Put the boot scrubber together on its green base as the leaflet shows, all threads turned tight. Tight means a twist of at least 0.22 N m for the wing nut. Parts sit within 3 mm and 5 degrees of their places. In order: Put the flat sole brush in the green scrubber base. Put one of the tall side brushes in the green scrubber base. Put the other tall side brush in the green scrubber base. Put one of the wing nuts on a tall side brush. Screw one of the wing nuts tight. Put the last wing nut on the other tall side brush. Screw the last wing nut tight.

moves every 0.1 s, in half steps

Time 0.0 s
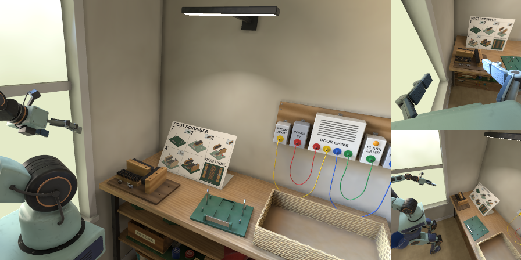C519 R379584463530556577595477479138e353540322

hold
B503497500
B510491500
B519482500
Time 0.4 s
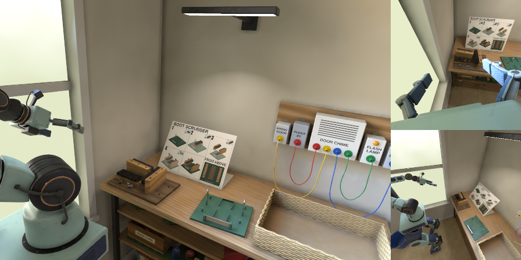C519 R383584465531556577595477479138e355540322

B526476500
B530472501
B529473501
B525477500
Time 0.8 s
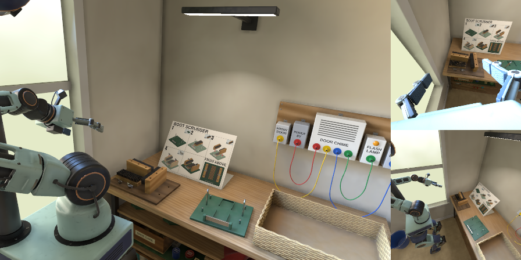C519 R399584472530556577595478479138e371540329

B517485500
B507494500
hold
hold
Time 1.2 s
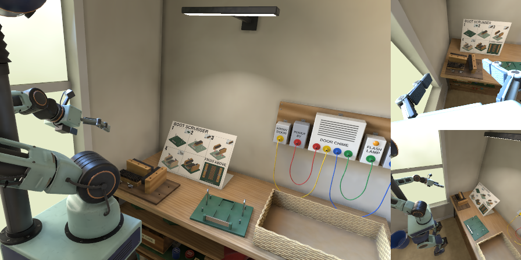C519 R402584473530556577595478479138e376540332

hold
hold
hold
hold
R500506500e500506500
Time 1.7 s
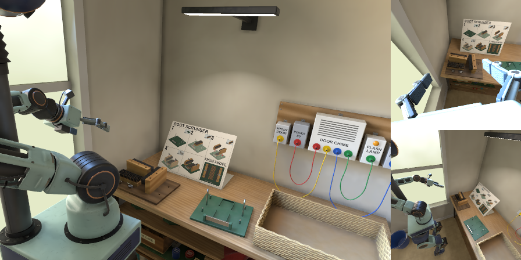C519 R402584473530556577595478479138e376540331

R500518500e500518500
R500532500e500532500
R500544500e500540500
R500552500e499544502
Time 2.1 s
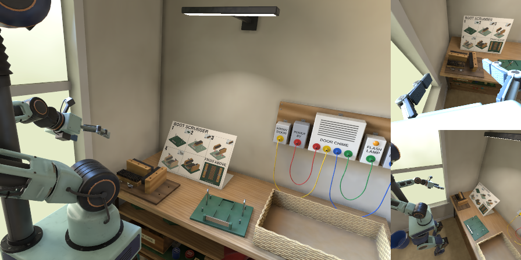C519 R402592473530556577595477479138e376546331

R500552500e499544502
R500544500e500542500
R500540500e500542500
R500538500e500540500
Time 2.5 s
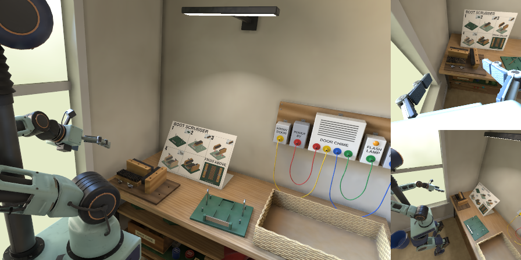C519 R402602473530556577595478479138e376555332

R500538500e500538500
R500538500e500538500
R500538500e500538500
R500538500e501540498
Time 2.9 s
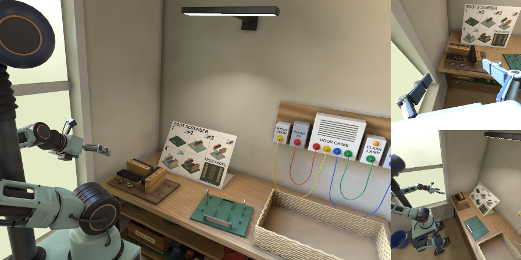C519 R402611473530556577595478479138e376564332

R500540500e501542498
R500536500e501542498
R500526500e501536498
Re501518498
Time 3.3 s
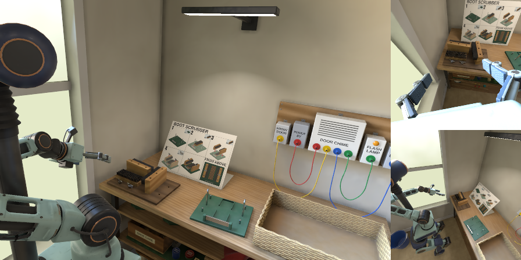C519 R402617473530556577595477479138e376573331

R500502500
hold
hold
hold
R501474508514504511460
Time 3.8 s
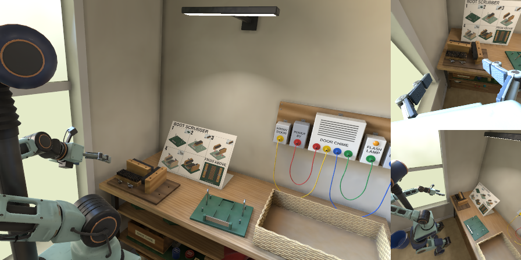C519 R402617473530556577595477479138e376573331

R499444517529508521460
R497414523544512532460
R493392525553512542460
R491378518558508546460
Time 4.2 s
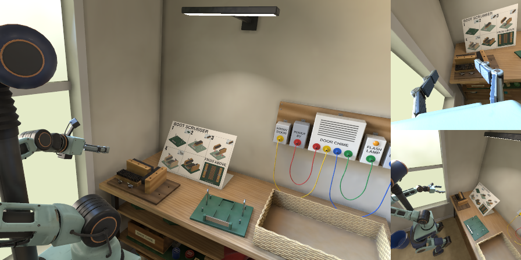C519 R401599478525538589595509469099e375580328

R487370510561506548466
R480364502564502551500e501536480
R475366493563498550500
R468364480563492552500
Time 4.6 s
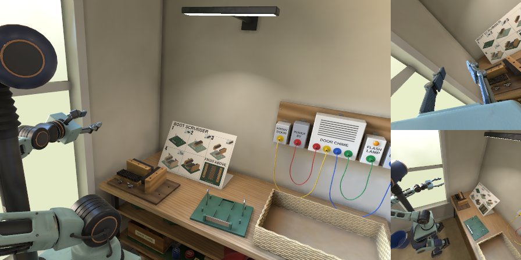C519 R397570478519503598581555483065e374587324

R458366472560486553500
R457370464555482556500
R455374457553478559500e512506484
R456384450548474558500e529486480
